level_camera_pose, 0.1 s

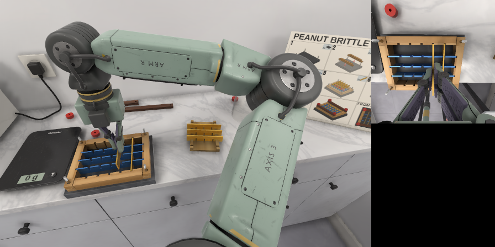R -182 352 305, 1 100 -1, 98 -1 19, 2. Base. Head 9 43. Camera 450, 0 68 73, 100 0 0
R455588326501600499598499519002 B500500500 E500500

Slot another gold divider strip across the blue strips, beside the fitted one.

R454590326500600500598500518000
